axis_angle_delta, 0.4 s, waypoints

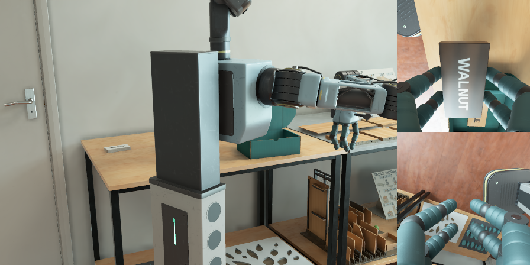R 415 -239 141, 0 0 -100, -100 7 0, 15, tips 19 -16 131, 19 16 131, -19 16 131, -19 -16 131. L 451 232 121, -2 0 -100, 49 87 -1, 48, tips 18 32 130, 19 -32 131, -19 -33 131, -19 32 131. Base. Camera -981 -877 545, 71 67 -23, 68 -73 -3

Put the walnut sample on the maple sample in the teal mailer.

right position: 0.0 0.0 0.0; rotation: 0.72 0.68 -0.13 0.1; gripper: 1.6; thumb: 0.0 0.0 0.0; index: 0.0 0.0 0.0; middle: 0.0 0.1 0.1; ring: 0.0 0.0 0.0
left position: 13.6 -3.2 -0.5; rotation: -0.02 -0.35 -0.94 1.9; gripper: 3.4; thumb: 0.0 -1.9 -0.5; index: 0.0 3.2 -1.1; middle: 0.0 3.2 -1.0; ring: 0.0 -3.1 -1.0
base: 0.0 0.0 0.0
